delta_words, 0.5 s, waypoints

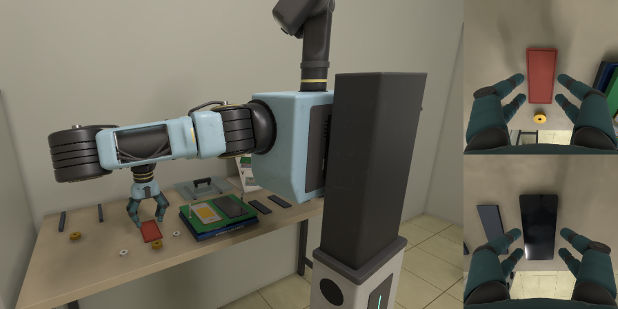R 349 418 1027, 0 100 0, 88 0 48, 58, tips 18 -37 131, 19 37 131, -19 38 131, -19 -37 131. L -277 421 742, 0 100 0, 87 0 50, 49, tips 19 33 131, 19 -33 131, -19 -33 131, -19 32 131. Base. Camera 1267, 0 27 96, 100 1 0

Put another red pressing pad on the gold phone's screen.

R left 2 down 27 close 1t500500500i500499500m500500500r500499500 L right 0 open 1t500499500i500500500m500500500r500500500 B500500500
